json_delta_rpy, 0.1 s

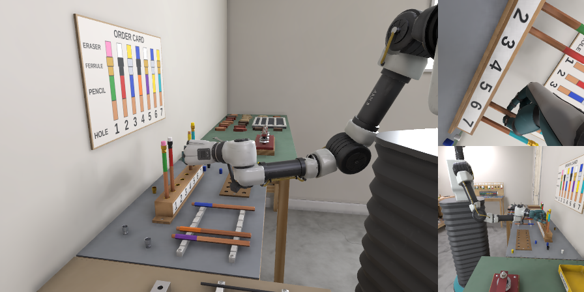R 522 -484 980, 13 -97 -20, 99 13 1, 3, tips 15 34 124, 16 60 126, 7 44 67, -10 42 59, -21 41 53. Base. Camera 612 414 1254, -20 -95 -26, -98 21 -1

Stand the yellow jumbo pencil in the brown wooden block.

{"arm": {"grip": 0.12, "thumb": {"thumb_x": 0.0, "thumb_y": -1.1, "thumb_z": -0.1}, "index": {"index_x": 0.0, "index_y": 1.0, "index_z": -0.1}, "middle": {"middle_x": 0.0, "middle_y": -1.0, "middle_z": 2.0}, "ring": {"ring_x": 0.1, "ring_y": -1.1, "ring_z": 1.6}, "little": {"little_x": -0.2, "little_y": 0.0, "little_z": 1.5}}}
